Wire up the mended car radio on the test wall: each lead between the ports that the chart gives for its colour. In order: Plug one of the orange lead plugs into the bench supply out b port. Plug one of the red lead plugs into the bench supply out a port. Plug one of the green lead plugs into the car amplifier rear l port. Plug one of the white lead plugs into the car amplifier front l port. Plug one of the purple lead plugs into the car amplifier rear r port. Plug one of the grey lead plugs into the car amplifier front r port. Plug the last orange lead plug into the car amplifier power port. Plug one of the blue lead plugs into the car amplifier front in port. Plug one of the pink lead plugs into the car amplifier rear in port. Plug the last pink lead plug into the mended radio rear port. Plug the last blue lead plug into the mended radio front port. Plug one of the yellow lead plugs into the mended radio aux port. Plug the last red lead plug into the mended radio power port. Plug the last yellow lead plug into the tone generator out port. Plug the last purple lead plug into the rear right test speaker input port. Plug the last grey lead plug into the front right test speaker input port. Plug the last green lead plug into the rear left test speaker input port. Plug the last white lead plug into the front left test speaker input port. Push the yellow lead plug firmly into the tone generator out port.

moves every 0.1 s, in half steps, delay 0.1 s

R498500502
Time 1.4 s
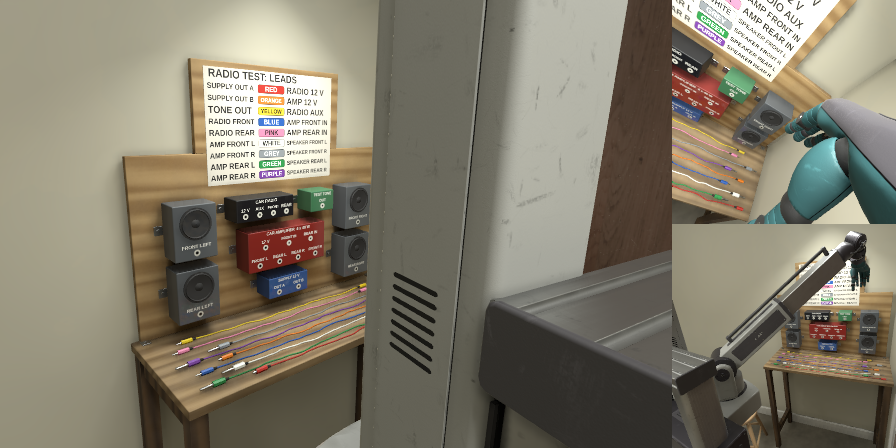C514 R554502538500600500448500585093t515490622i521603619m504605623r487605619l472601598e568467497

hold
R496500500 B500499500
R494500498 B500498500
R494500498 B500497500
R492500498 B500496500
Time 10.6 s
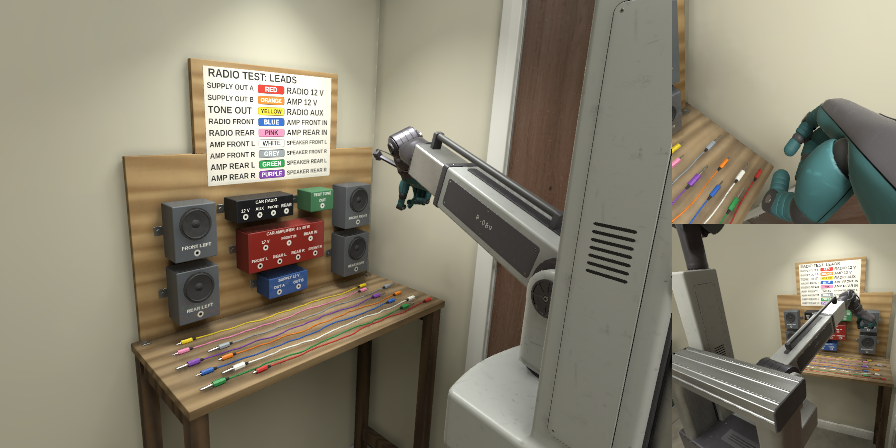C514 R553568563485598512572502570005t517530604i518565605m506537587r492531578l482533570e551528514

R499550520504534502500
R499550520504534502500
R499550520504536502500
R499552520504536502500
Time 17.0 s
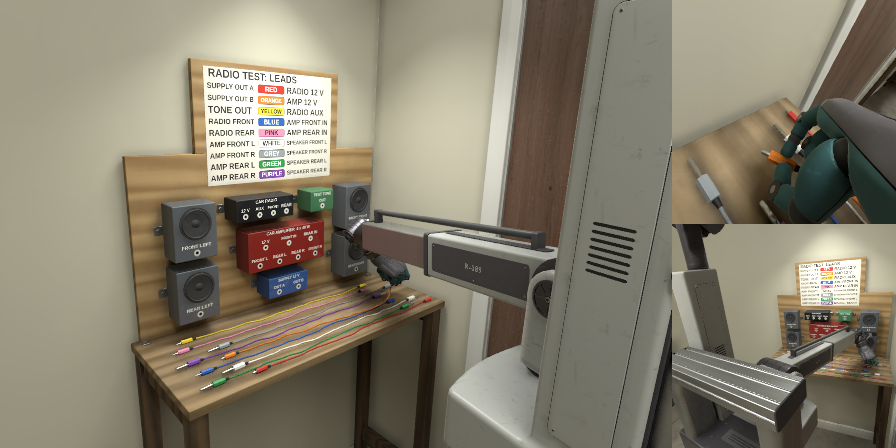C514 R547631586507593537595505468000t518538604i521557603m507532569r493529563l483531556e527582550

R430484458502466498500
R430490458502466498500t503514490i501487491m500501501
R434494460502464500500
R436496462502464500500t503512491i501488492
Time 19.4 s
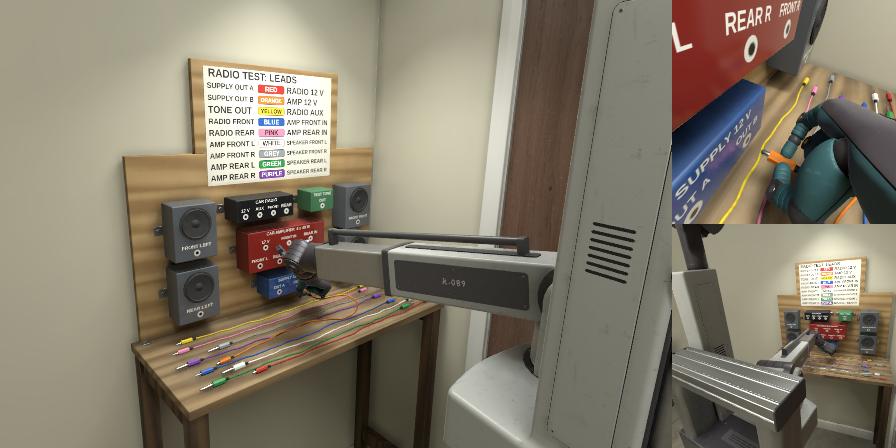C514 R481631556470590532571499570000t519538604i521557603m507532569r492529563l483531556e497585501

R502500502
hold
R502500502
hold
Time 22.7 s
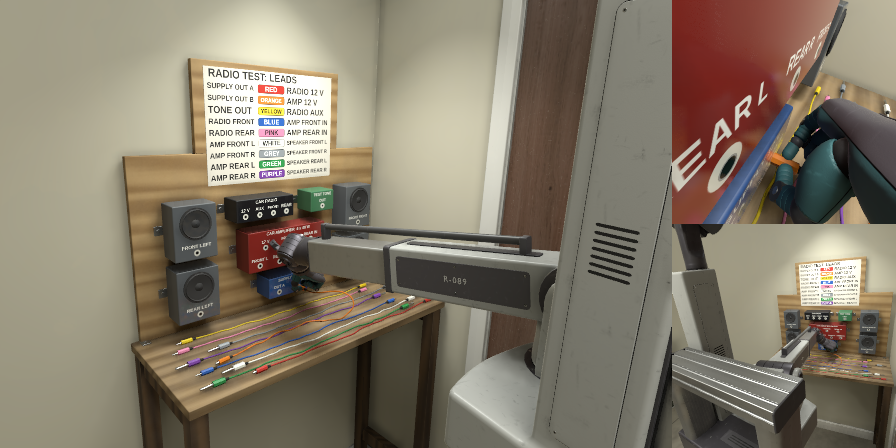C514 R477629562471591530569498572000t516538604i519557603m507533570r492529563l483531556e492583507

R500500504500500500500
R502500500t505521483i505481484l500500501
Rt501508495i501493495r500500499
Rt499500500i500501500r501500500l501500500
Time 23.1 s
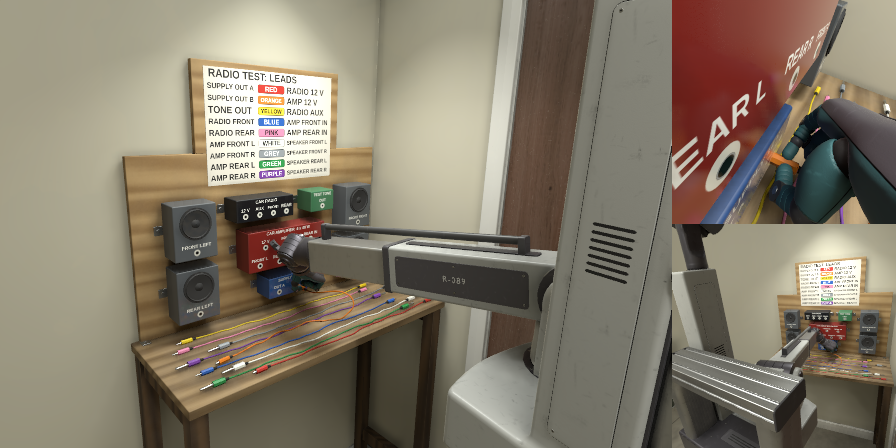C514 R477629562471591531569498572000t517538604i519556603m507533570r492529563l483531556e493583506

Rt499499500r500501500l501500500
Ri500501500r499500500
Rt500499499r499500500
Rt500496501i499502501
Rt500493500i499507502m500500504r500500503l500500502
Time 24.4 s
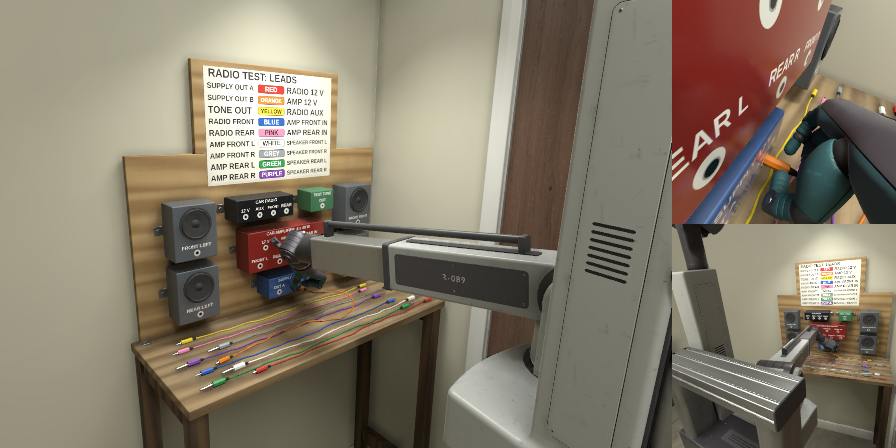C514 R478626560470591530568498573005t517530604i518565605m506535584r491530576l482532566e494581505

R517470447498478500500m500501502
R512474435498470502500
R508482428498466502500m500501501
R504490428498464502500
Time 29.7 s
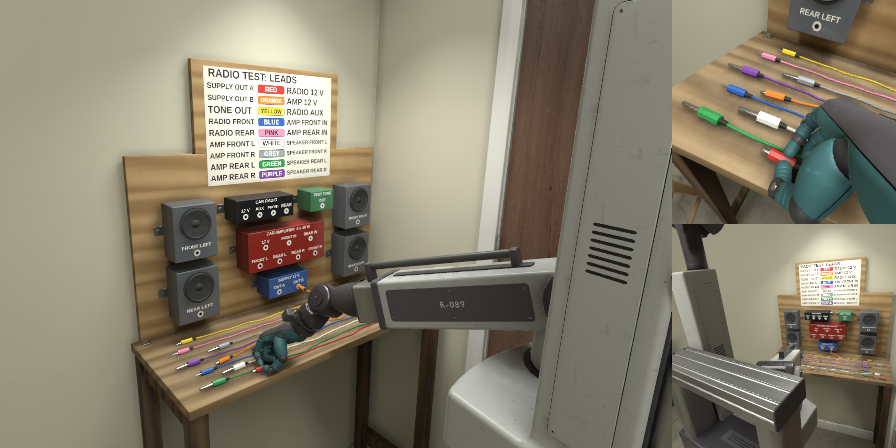C514 R462643474472588462429507570000t518540604i519559602m507533578r492529571l484530561e518591461

R504464500m500499496r500499496
R506466498m500499496r500499496l500501499
R504472498
R502486500m500500497r500500496l500501499
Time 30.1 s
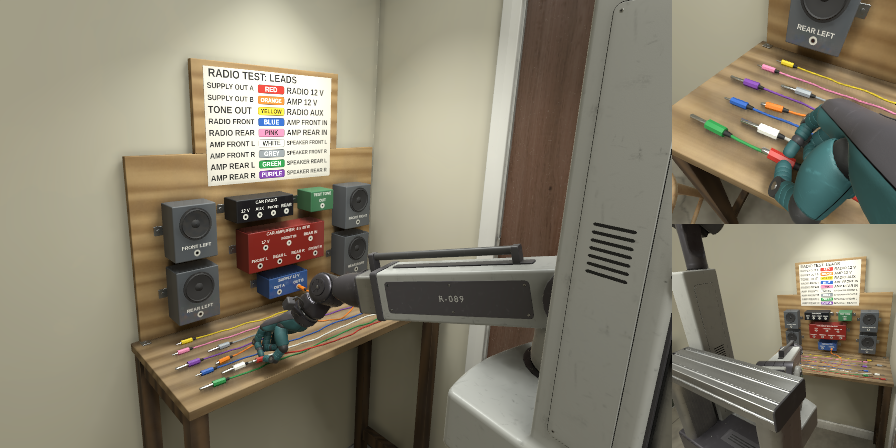C514 R463637474472588462429507570000t518541604i519559602m507532574r492528568l484530559e519587461

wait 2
Rm500501498r500501497
hold
R500498504
R495494510500504500500
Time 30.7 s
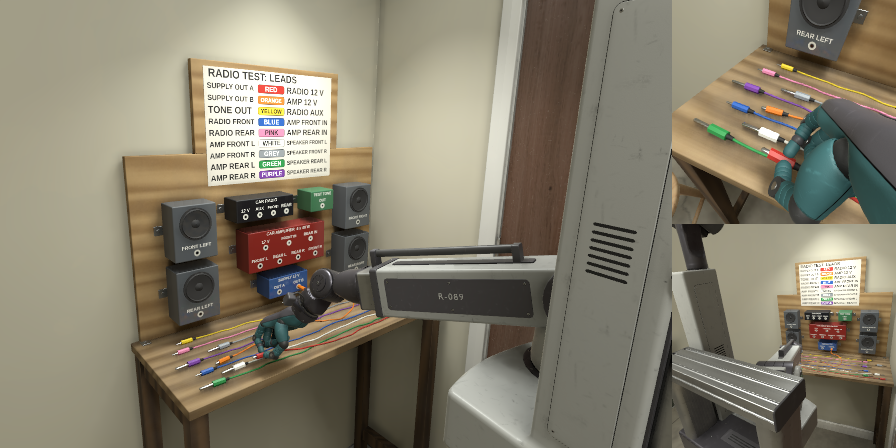C514 R463635473472588462429507570000t518541604i519559602m507532570r492529564l483531557e519585460

R487488519502508500500
R476480533502514500500
R468472544504522498500
R463466554506528498500
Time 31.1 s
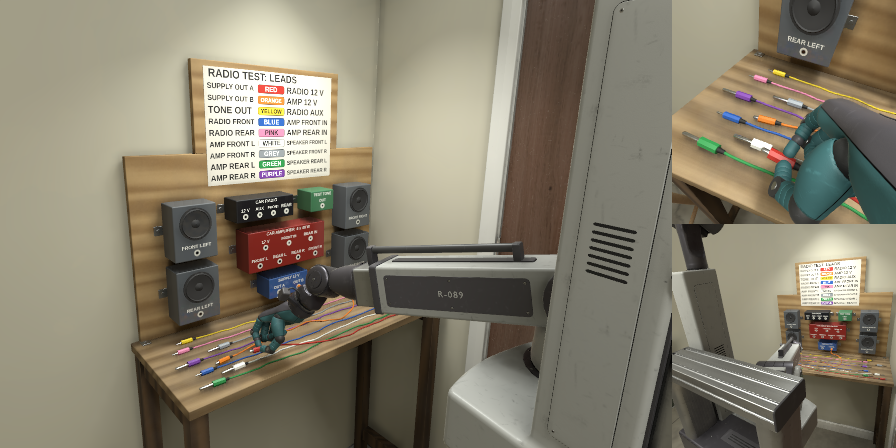C514 R459631479469589466436507576000t518541604i519559602m507533570r492529564l483531557e514582462

R463462560506532498500
R467462562506534498500
R473464561506534496500
R479466557506534496500
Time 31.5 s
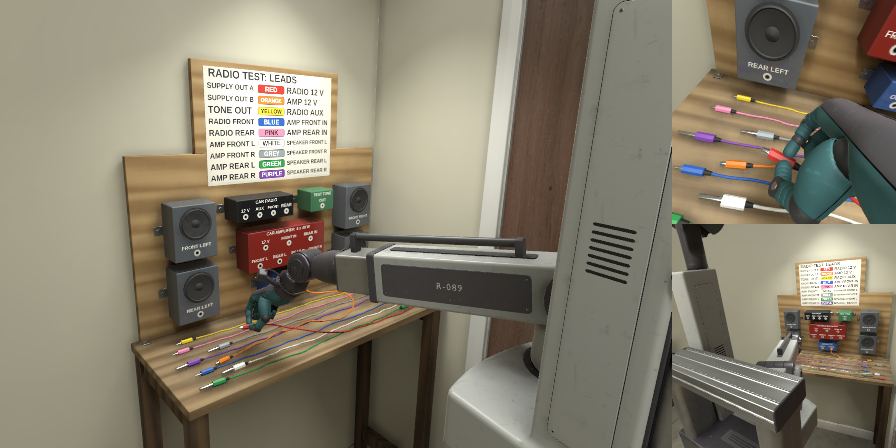C514 R452624490464590476453505588000t518541604i519559602m507533570r492529564l483531557e506577465

R483468555508536498500
R491470556508536498500
R497474556506536496500
R505476556506536496500
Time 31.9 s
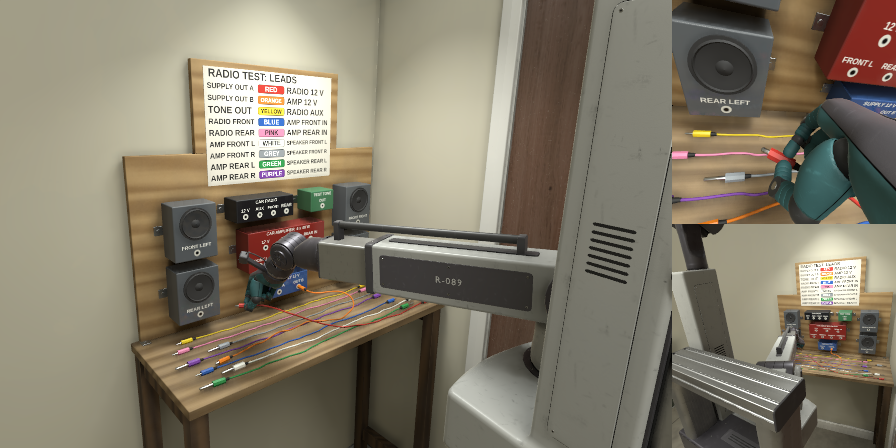C514 R448616504462592492482500598000t518541604i519559602m507533570r492529564l483531557e495570468

R511478555508534498500
R519482555508534498500
R525486553506536496500
R531492552506536496500
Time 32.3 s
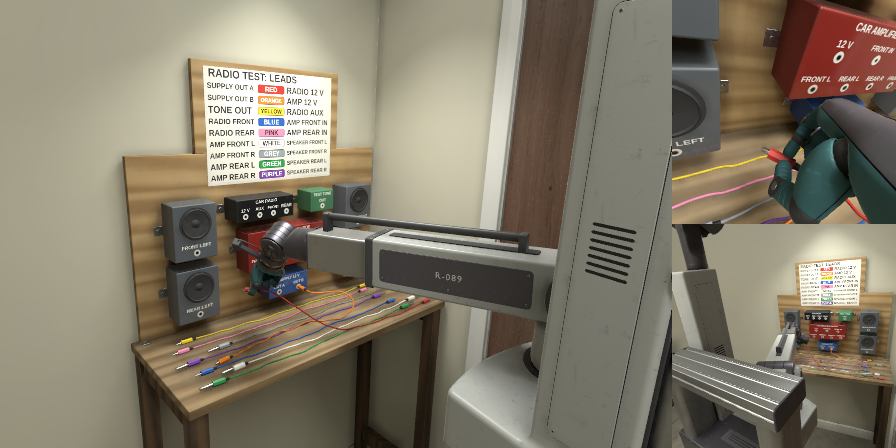C514 R450612517463593507508496600000t518541604i519559602m507533570r492529564l483531557e491567472

R535496550506536496500
R541504548506536496500
R546512547506534496500
R546520547506534496500
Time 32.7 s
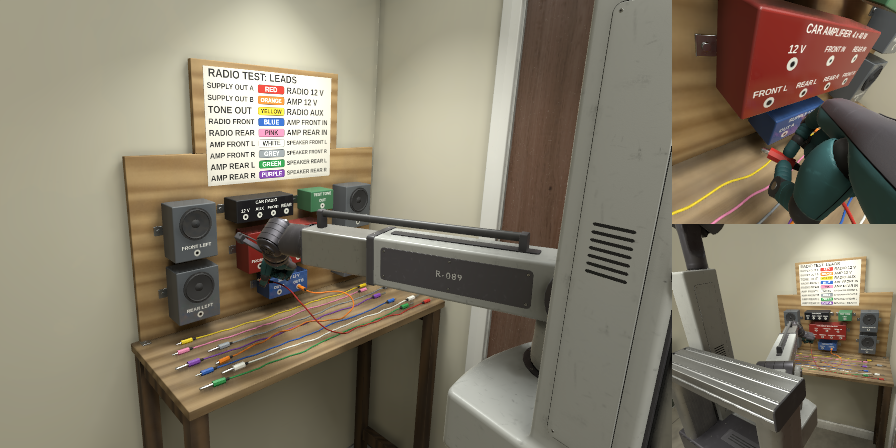C514 R457611527468593519532492595000t518541604i519559602m507533570r492529564l483531557e489568476

R544530544506536496500
R538544546506536496500
R530554546506534496500
R518558541506528496500
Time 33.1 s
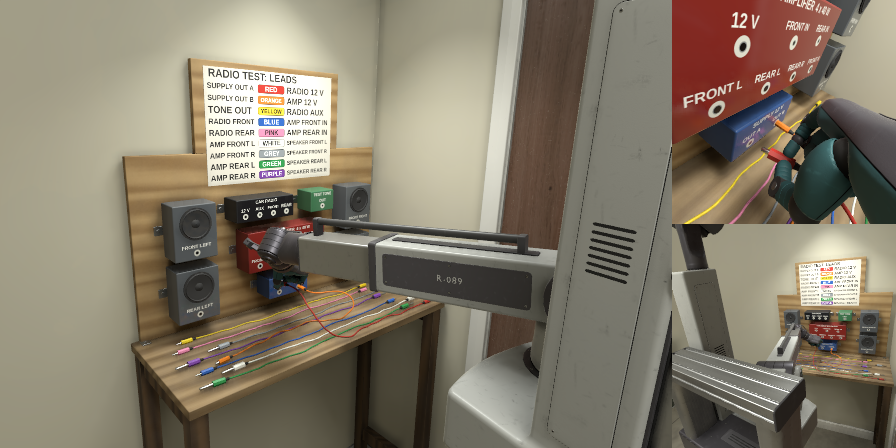C514 R467617537476592531555487582000t518541604i519559602m507533570r492529564l483531557e487575482

R508554534504524496500
R501542526502518498500
R499528518502510498500
R500516508
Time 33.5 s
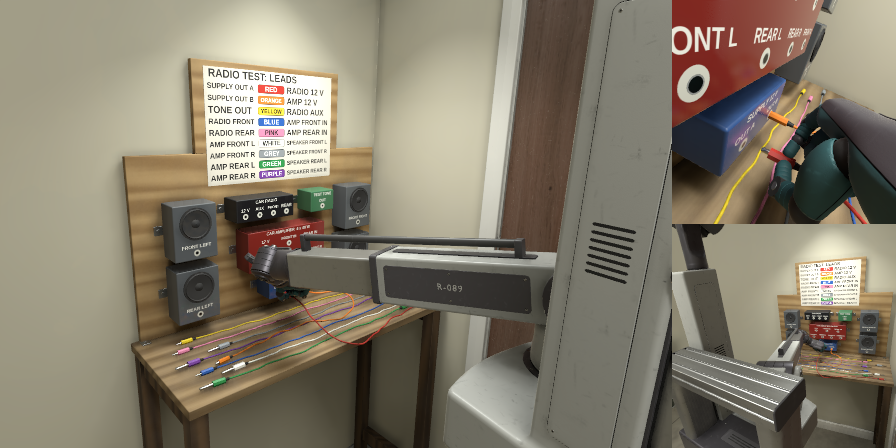C514 R469630545485591538570482570000t518541604i519559602m507533570r492529564l483531557e480587490

hold
hold
R502498502
hold
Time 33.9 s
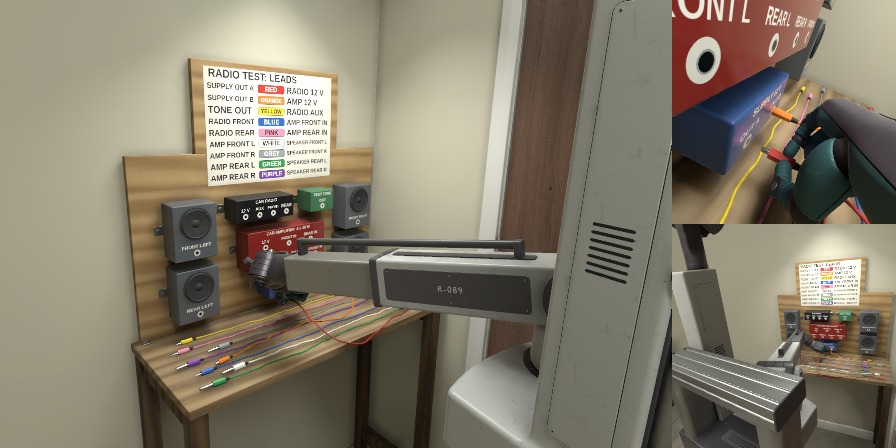C514 R469631546486591538570482569000t518541604i519559602m507533570r492529564l483531557e479588490

hold
R498498504500502502500
R494496506
R490496507502502502500
R490494507502502502500
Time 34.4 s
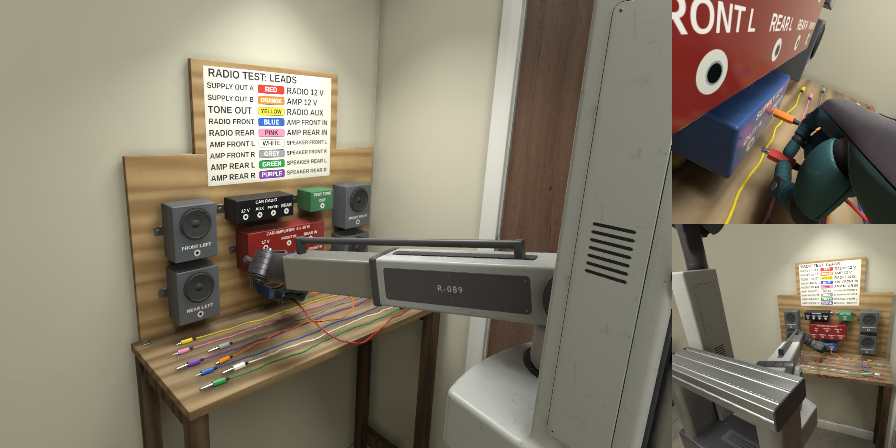C514 R468630546485591539571482568000t518541604i519559602m507533570r492529564l483531557e478588491

R492496508
R494498508500500502500
R496500508
R498500506
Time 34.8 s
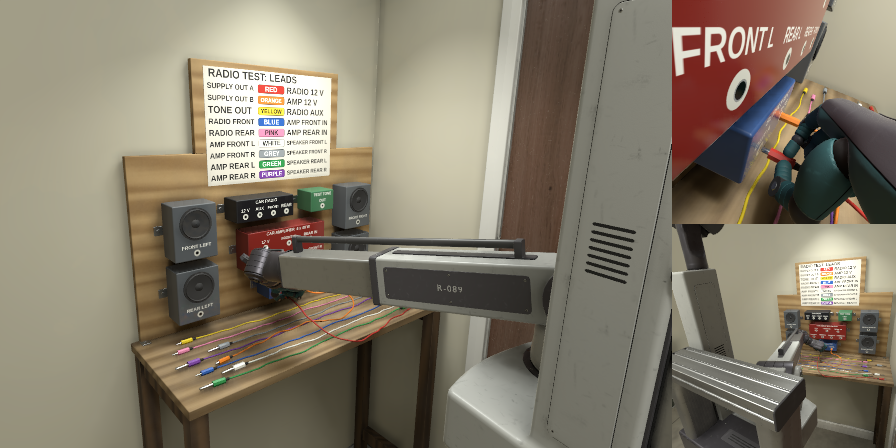C514 R466630548485591540572483568000t518541604i519559602m507533570r492529564l483531557e476587492

R498500504
hold
hold
R502500504
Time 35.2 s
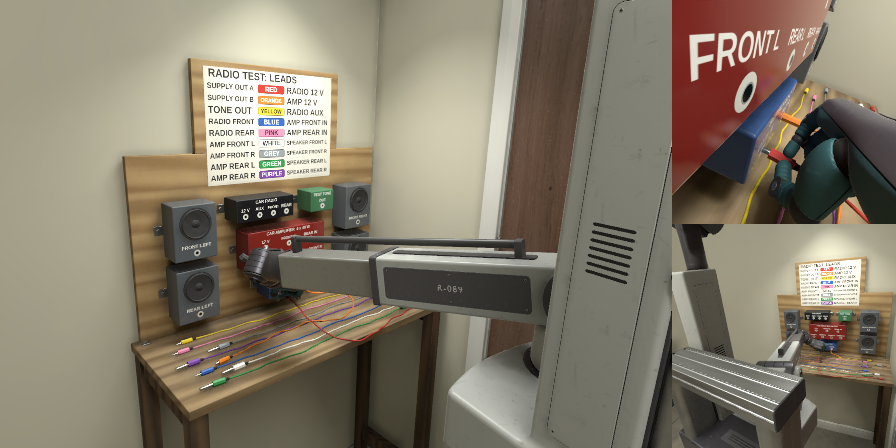C514 R465630548484590540572483568000t518541604i519559603m507533570r492529564l483531557e476587492

hold
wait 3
R500500504
R498498506
R495500510
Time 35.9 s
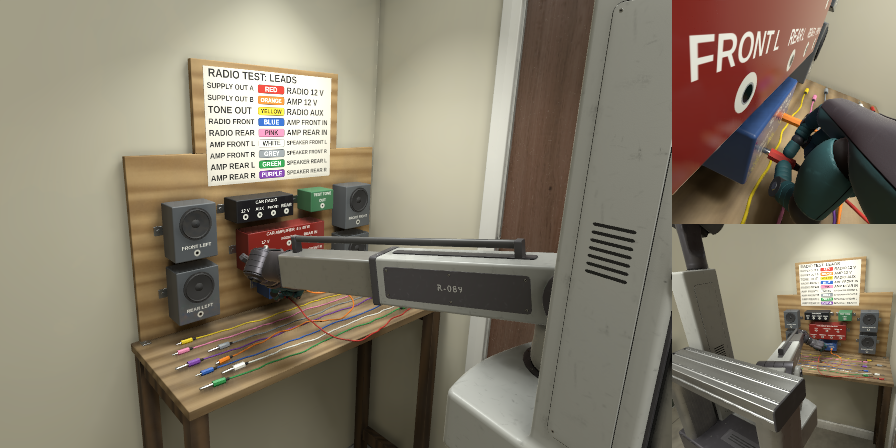C514 R465629548485590540572483568000t518541605i519559603m507533570r492529564l483531557e476587492

R493500514
R489502517
R487502519
R487502517500500500500
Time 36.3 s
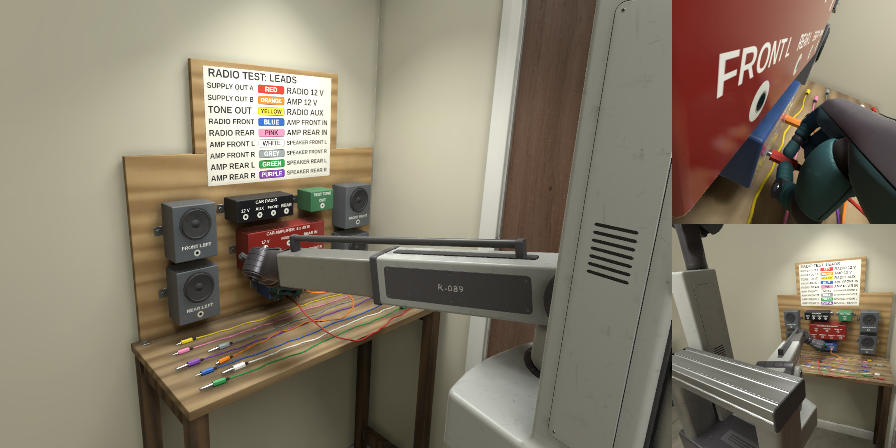C514 R464629549485590540572483567000t515541604i519559603m507533570r492529564l483531557e474587494

R489502517
R493502514
hold
R493502514
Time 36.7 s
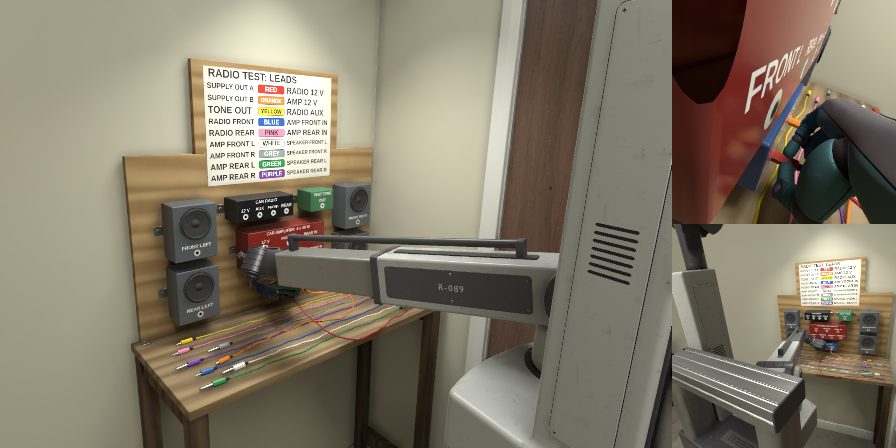C514 R463629550485590540572482567000t515541604i519559603m507533570r492529564l483531557e474587494

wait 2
R495502510
R498500506
R500500504500500500500
R502500502t506521482i505481485
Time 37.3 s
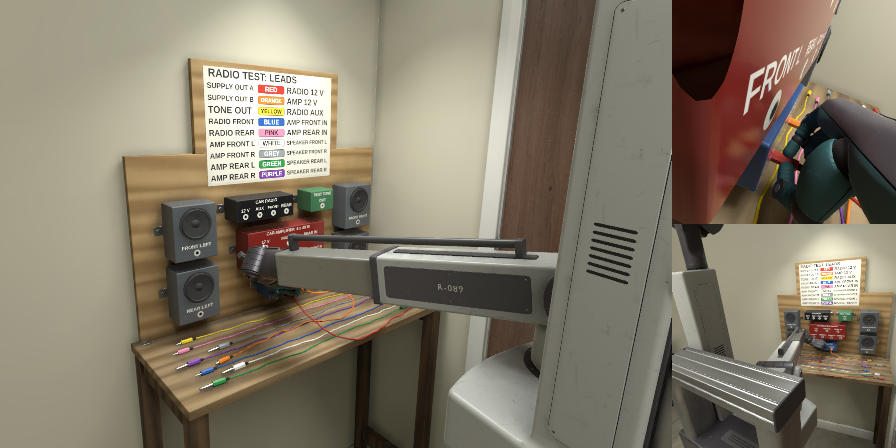C514 R463629550484590540572482567000t515541604i519559603m507533570r492529564l483531557e474587494

R502500502t502508495i502493496r500500499l501500500
R502500502t499500500i500501500r500500499l500500499
Rt499499500r499500500l500500501
Ri499501500r499500500l500500501
Rt500499499i499501500r500500501
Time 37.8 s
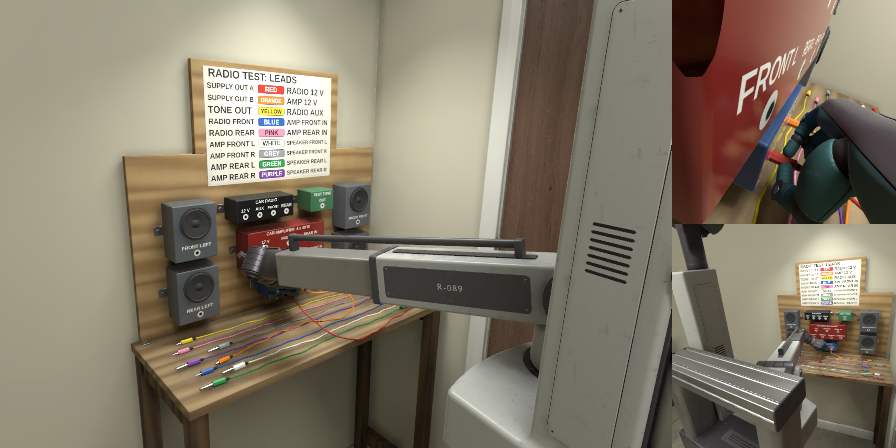C514 R464629550485590540572482567000t515539605i519561603m507533570r492529565l483531557e474587494

Rt500497500i499503501r501500500
Rt500492501i499506501m500500504r500500503l500500502
Rt502491500i499507502m500501507r500499505l500500508
Rt502495499i499503501m500502512r499501509l500500505
Rt502499499i500499500m500502507l500501508
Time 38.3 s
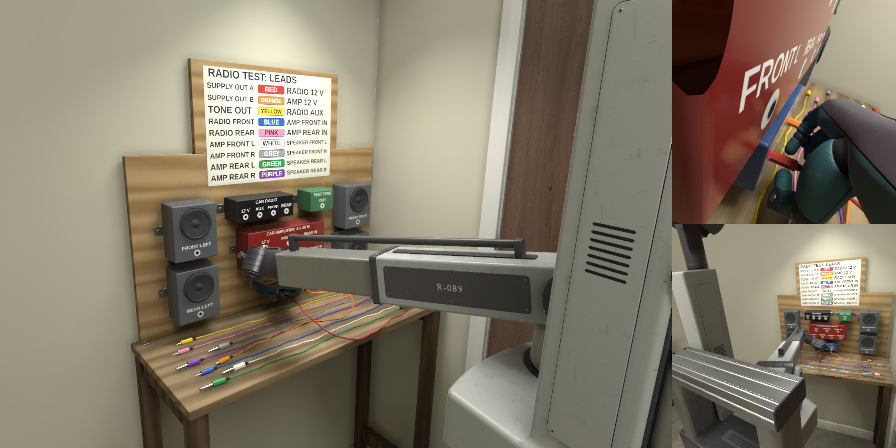C514 R464629550485590540572482567003t515532605i518566604m507533573r492529568l483531559e474587494

R502494500i500497500m499502506r499502505
R504488496t501500500i500498500r500502504l500501507
R513480491500504502500m500501503l500501502
R523474485500508502500t500499500i500501500m500501503l500501502
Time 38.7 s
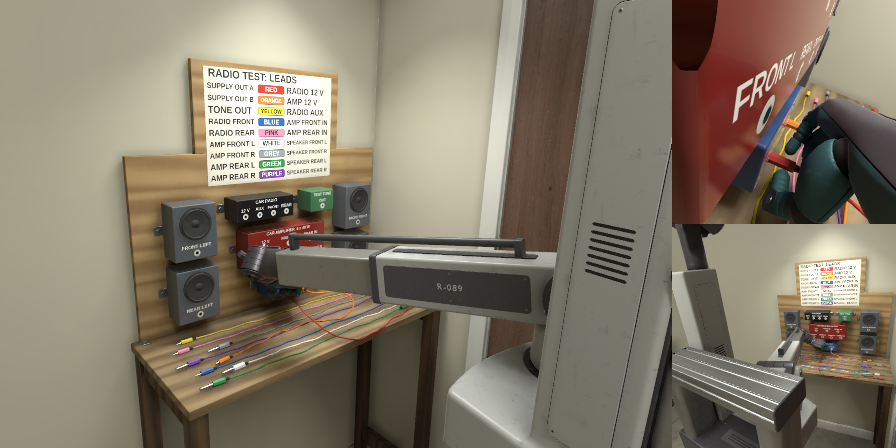C514 R464627549485590540572482567004t517531604i518565605m506535582r492531577l482532568e475585492

R541468482500512502500m500501503l500501502
R559468483500518504500t500499500m500501503
R575474488500526506500
R587482493502532506500
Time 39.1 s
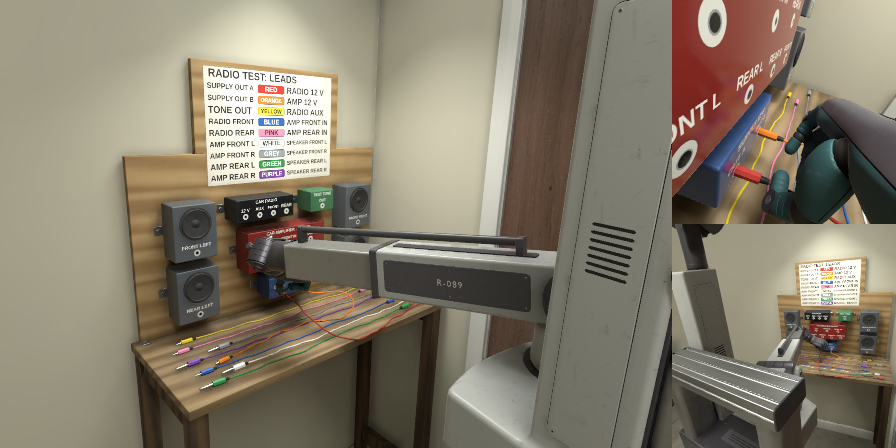C514 R475621545487590542580485558006t517530604i518566605m506536586r492531578l482532570e483579490

R586490501502536506500
R584496509502538506500
R579502512502538506500
R577504514502538506500
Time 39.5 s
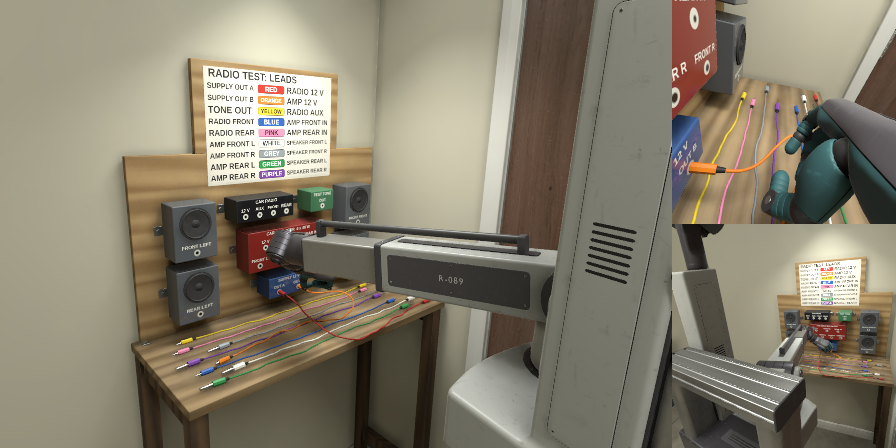C514 R491619545493589546592488538007t517530604i518566605m507536586r492531578l482532570e490577492

R575504516500538506500
R571506516500536506500
R569508516502536506500
R571510518502538506500
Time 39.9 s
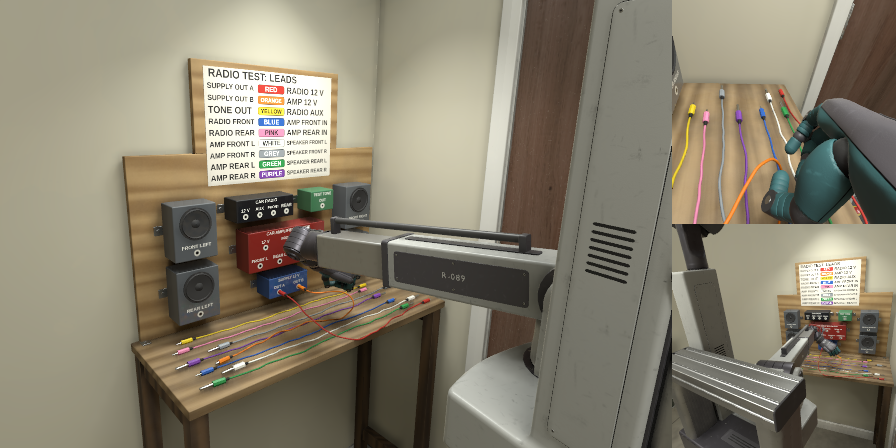C514 R510620548502588548600494507007t517530604i518566605m507536586r492531578l482532570e501577502

R571512520502538506500
R573512520502536506500
R575514520502536508500
R577518522502536508500
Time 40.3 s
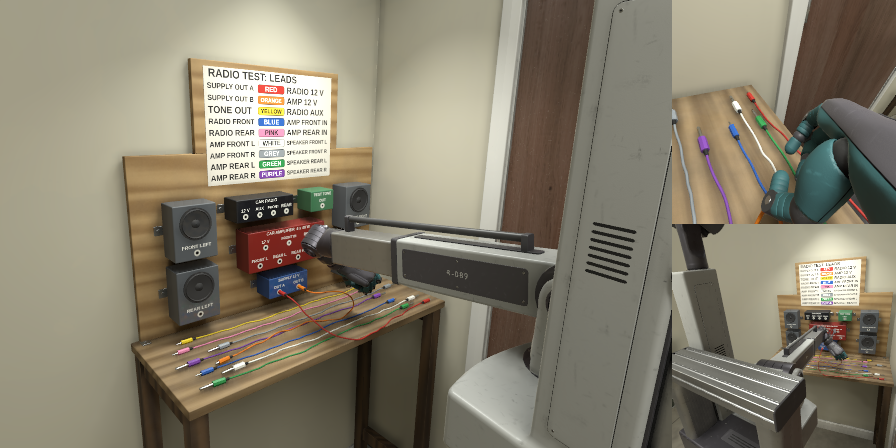C514 R527622552511587547598500478007t517530604i518566605m507536586r492531578l482532570e511578513

R579524524500536506500
R581528526500534506500
R575530524502530504500
R563530519502524504500
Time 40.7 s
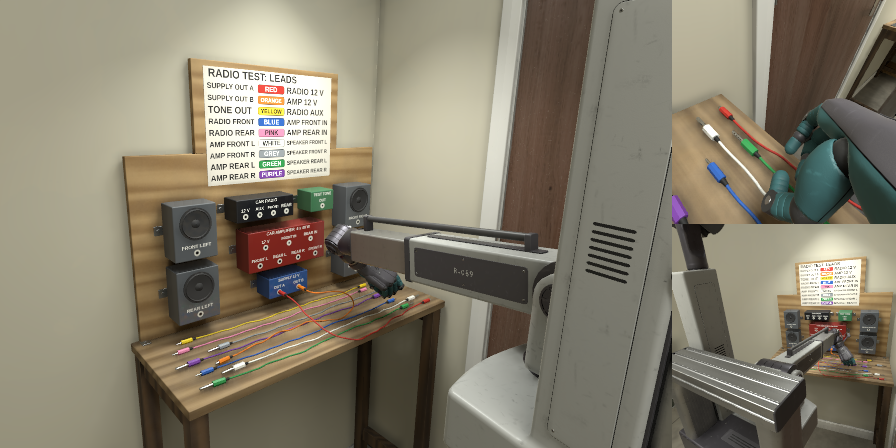C514 R545628557518588544588505453007t517530604i518566605m507536586r492531578l482532570e524582525

R543526514500516504500
R526520509500510502500
R510510507
R504504502
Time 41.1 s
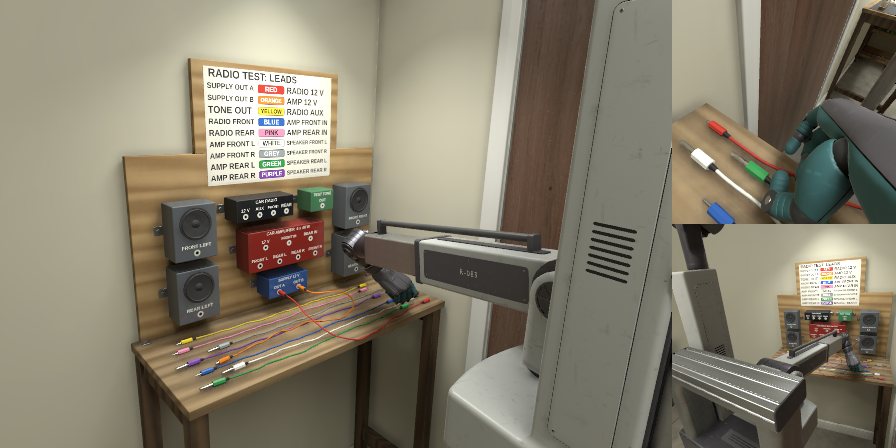C514 R553633560521588543582507444007t517530604i518566605m506536586r492531578l482532570e529586529

hold
hold
R501508510500502500500t500501500i500499500
R505520518500504500500t500502499i500498499
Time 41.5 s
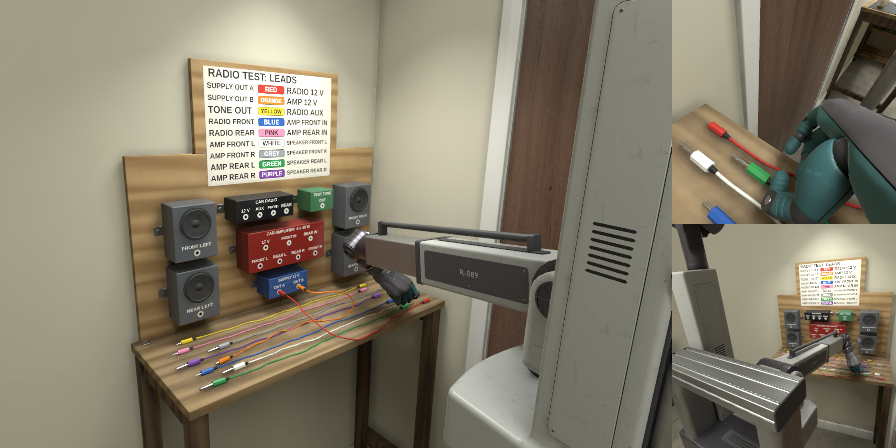C514 R553633560521588543582507444007t517530604i518566605m507536586r492531578l482532570e529586529

R509532525500506498500t501509497i501491496m500499497r500499497l501499498
R509538527500506498500t500501500i500499500m500500501r499500500l500500501
R505538520500504500500t501505498i501494498m500499499r500499498l500500499
R501532510t500496502i500503502m500501502r500500501l500501502
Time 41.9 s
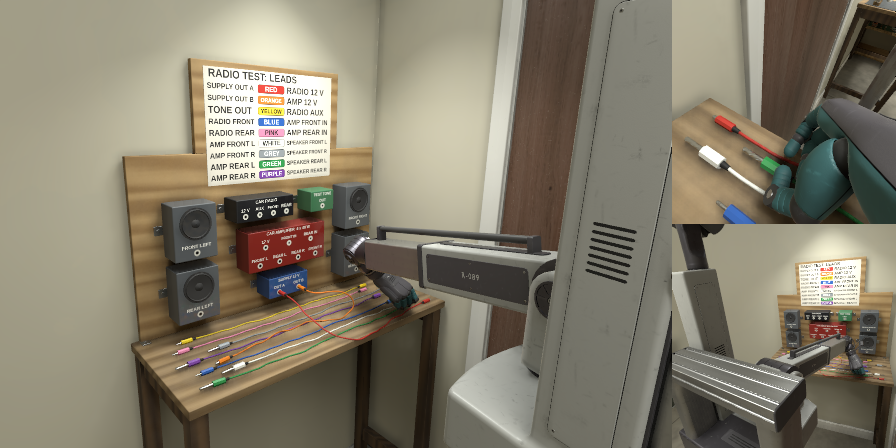C514 R555641565524588542580507440000t518534603i519562603m507536586r491531577l482532569e530593536

R502520502
R500512500i499504502
R500508500l500500501
Rt500503500i500497500
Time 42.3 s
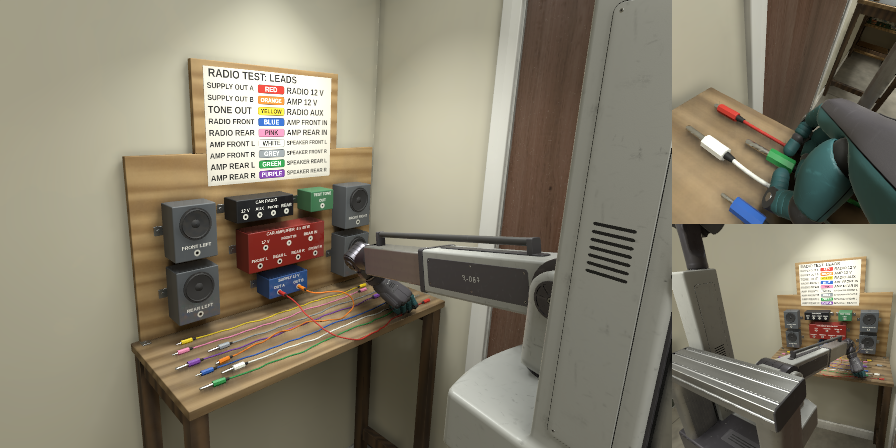C514 R555644566524588541580507440003t518532604i519563604m507537587r492530578l482532570e530596537

R500508502500500500500t499505500i500496500
hold
Rt500500499i500500501
Rt501511494i502489494m500499498r500500498l501500499
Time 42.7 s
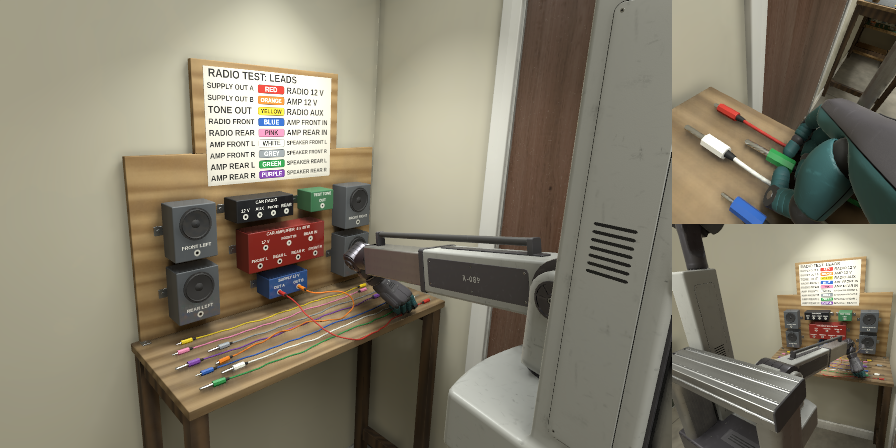C514 R555644566524588541580506440000t518534605i519560604m507537587r492530578l482532570e530596537

Rt503522485i505480485m500498496r500499496l502499496
Rt504529479i507475477m500498496r500499496
Rm500498496r500499496l502499496
R500504502t504529478m500498496r500499496l502499496
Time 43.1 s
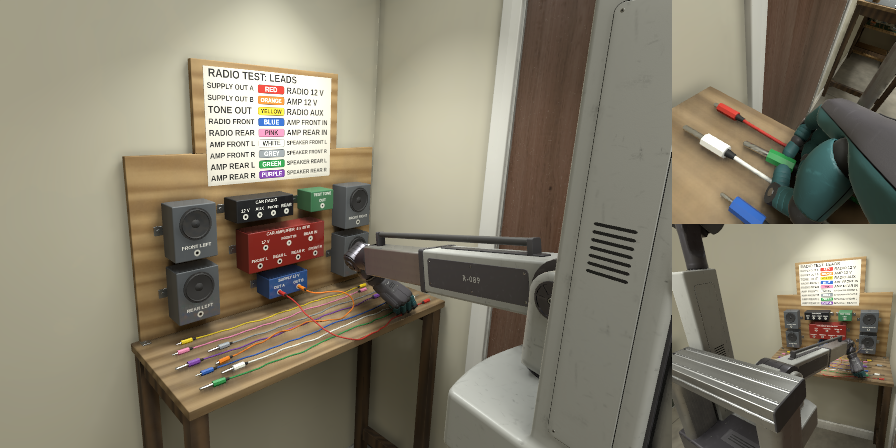C514 R555644565524588541580506440000t518536604i519557602m507535583r491530575l483531566e530596537

R500500502t504529476i506477479m500498496r500499496l501499496
R500494502m500499496r500499496l501499496
R500486502m500499496r500499496
R502474500t504526479i505478482m500499496r500499496l501500497
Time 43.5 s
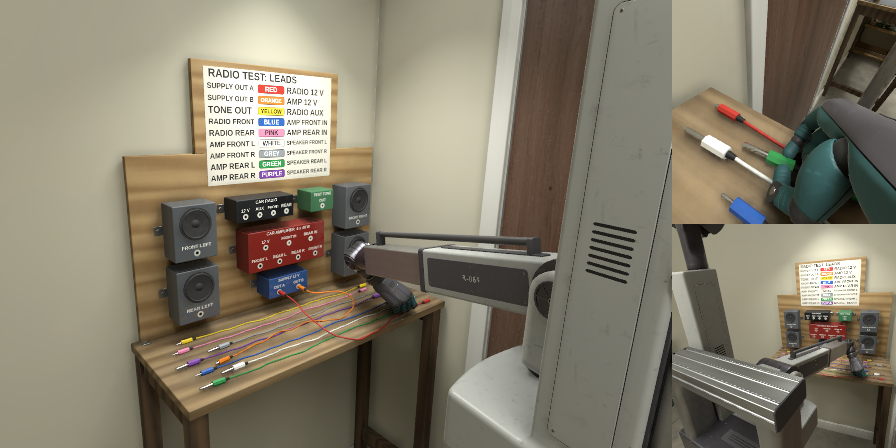C514 R555643566524588541580507440000t517537605i519557602m507533578r492529571l484530561e530594537

R504464498500496500500t504522483i505481486m500499496r500499496l500500497
R504464496500492500500t503518486i503484489m500499496r500499496l500500497
R504470496500492500500t503515489i503487492m500499496r500500496
R502480498m500500496r500500496l500501499
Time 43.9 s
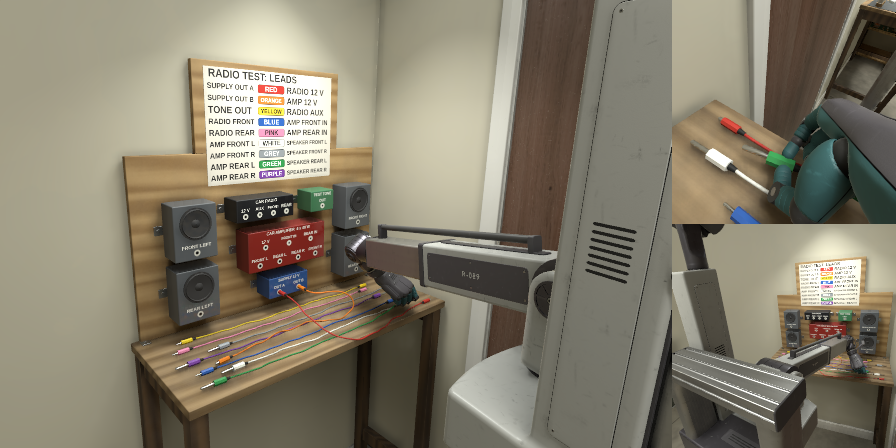C514 R556636565522588542582507443000t517537605i519557603m507531573r492528567l484530557e531588534

R502490500
hold
hold
hold
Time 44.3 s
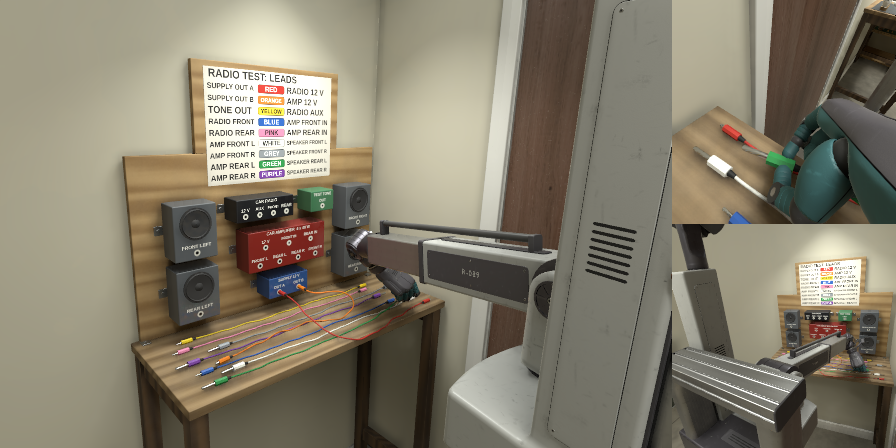C514 R556634565522588542582507444000t517536605i519558603m507532570r492528565l483530556e531587534

R494494508500496500500
R483484515500494500500
R469472524500488498500
R456462532500482498500
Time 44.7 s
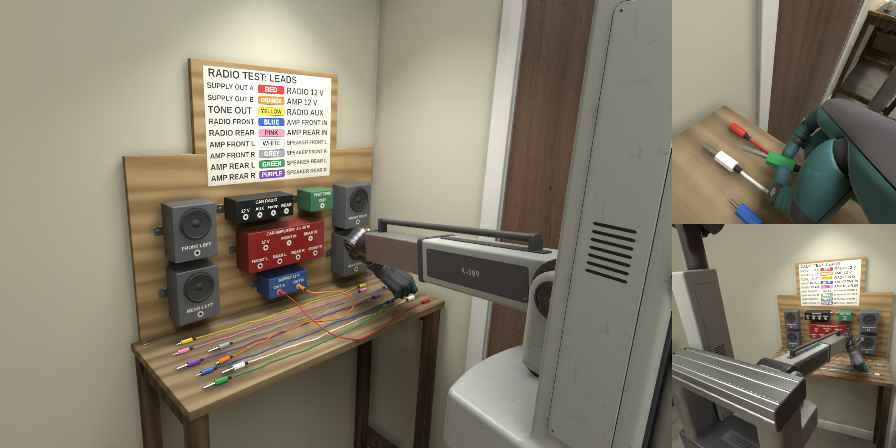C514 R552631568520588543585506448000t517536605i519558603m507532570r492528565l483530556e528584535

R444452533500478500500
R436444533502472500500
R431440522502468498500t503517489i503485490m500501500r500501498
R429440510502466498500t503520486i504483487
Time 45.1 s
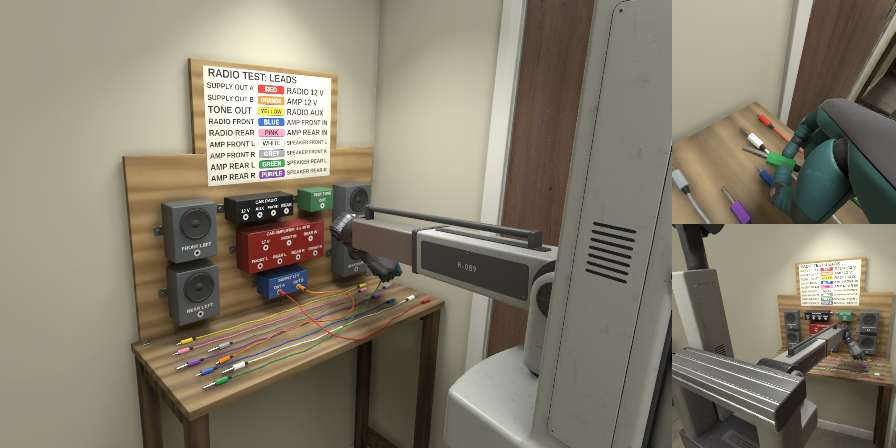C514 R540620574513588547593506464000t517536605i519558603m507532570r492528565l483530556e520577536

R432446500502466498500t504522483i505481484
R432450490500464498500t505525481i505479482
R433452480500464498500i505479483
R435458472502464498500t504521485i504483487m500500499r500500498l500501500
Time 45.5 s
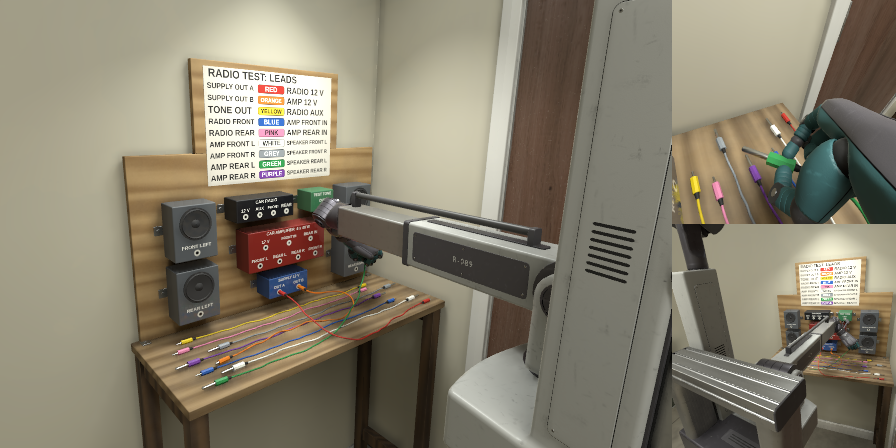C514 R522607572500587549600504493000t516536605i519557603m507533570r492528564l483531556e509564526

R438462469502464500500t504519486i504484488
R438466463500464500500t504516489i503486491
R440470457500464498500t504515490i503487492l501500501
R440472455502464498500
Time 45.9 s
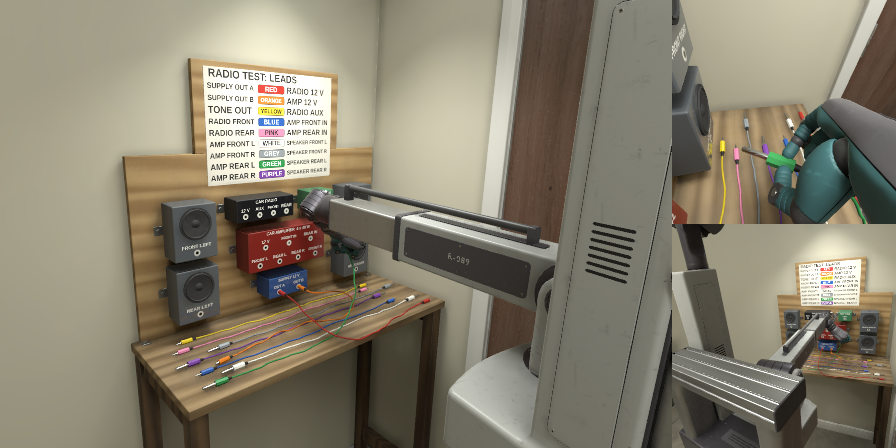C514 R509600565489587548598503517000t516536605i519557603m507532569r492528563l483531555e504559515

R439478451502464500500
R435484446500464500500
R433490444500466498500t503518488i503484489
R433498446500466498500t503517489i503485490
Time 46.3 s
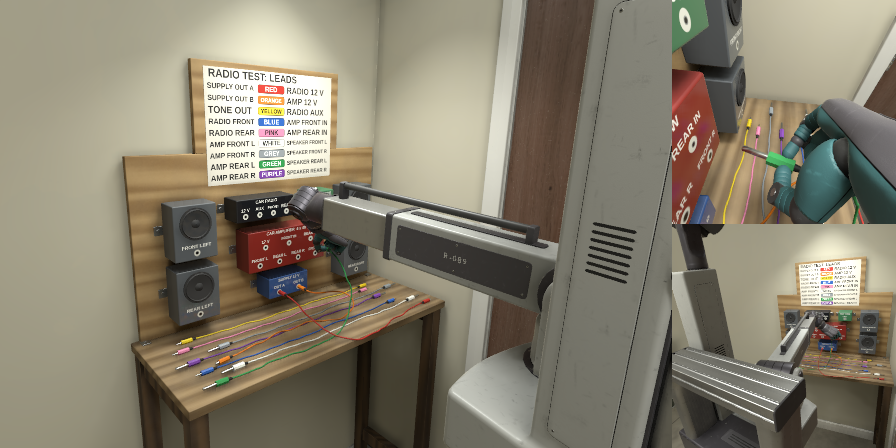C514 R494595553478587544590501543000t516536605i519557603m507532569r492528563l483531556e500555500

R431514452500468500500i503486490
R432530462500470500500t504518487i503484489
R441540475500476500500t505521484i504482486
R453542487500480500500t505524482i504480484
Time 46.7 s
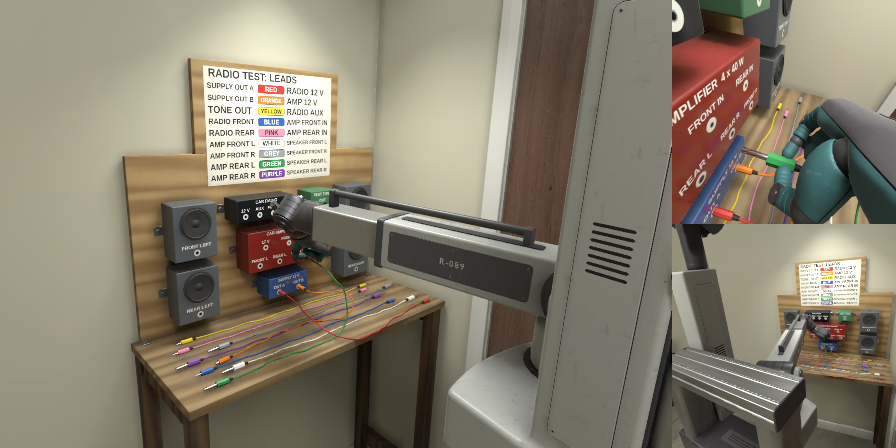C514 R477601542469587538576499565000t516536605i519557603m507532569r492528563l483531556e493560487

R468534498500486500500t505526479i505478481
R484526505500492500500t506528476i506477478
R494514506
Rt506525481i505480483l501500500
